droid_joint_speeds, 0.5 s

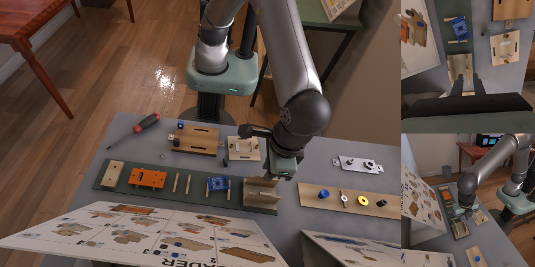R joints -20 36 0 78 0 66 110, 602 202 863, 0 0 -100, -100 0 0, 22. Torso joints 368. Camera 874 52 1359, -59 -6 -80, -14 99 3

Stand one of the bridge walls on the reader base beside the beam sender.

[0.00, 0.05, 0.00, 0.05, 0.00, -0.10, 0.00, 0.80, 0.000]
